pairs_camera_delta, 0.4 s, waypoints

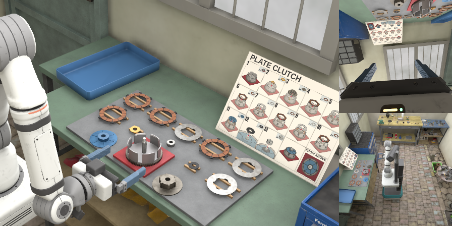R -116 121 1341, 63 -37 68, -77 -41 49, 110. Base. Camera 1176, 5 -81 -59

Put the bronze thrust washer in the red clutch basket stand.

position x=+0 y=-1 z=+0 | base forward=+72 left=+2 turn_left=+9.2
